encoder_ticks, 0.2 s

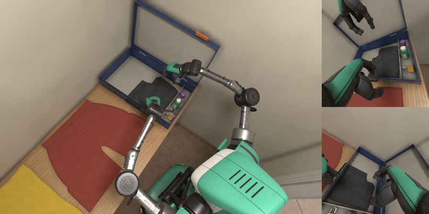R joints 126 59 -98 91 86 -74 32, 589 -290 338, 1 0 -100, 100 2 1, 53, tips 15 13 125, 23 81 125, 6 81 126, -10 40 66, -21 40 59. L joints 108 13 -89 83 84 -60 27, 534 -130 242, 0 -1 -100, -68 73 -1, 49, tips 15 -15 124, 24 -78 125, 6 -79 126, -10 -40 66, -22 -39 60. Torso joints 234. Base. Camera 274 291 1265, 21 -40 -89, -71 -69 14
3487,2718,935,3083,3022,1204,2413,53,15,13,125,23,81,125,6,81,126,-10,40,66,-21,40,59,3277,2193,1040,2987,2999,1361,2355,49,15,-15,124,24,-78,125,6,-79,126,-10,-40,66,-22,-39,60,234,0,0,2048

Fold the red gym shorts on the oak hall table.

3487,2718,935,3083,3022,1204,2413,53,15,13,125,23,81,125,6,81,126,-10,40,66,-21,40,59,3298,2216,1042,2995,2987,1331,2403,48,15,-15,124,24,-78,125,6,-79,126,-10,-40,66,-21,-39,59,234,0,0,2048
